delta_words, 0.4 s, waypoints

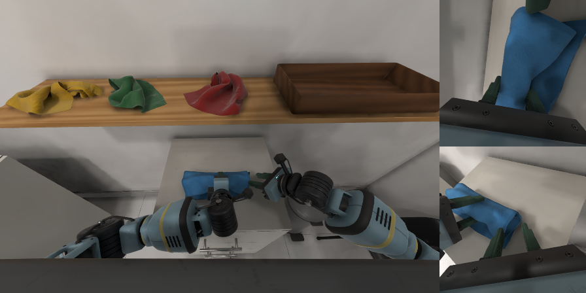R 137 502 274, -50 70 51, 72 1 69, 37. L 4 530 284, -2 59 81, 2 81 -59, 45. Base. Head 0 49. Camera 1324, 0 75 66, 100 0 0

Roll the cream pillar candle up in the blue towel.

R right 0 L down 2 away 2 tipaway 7 close 4 B500500500 E500499
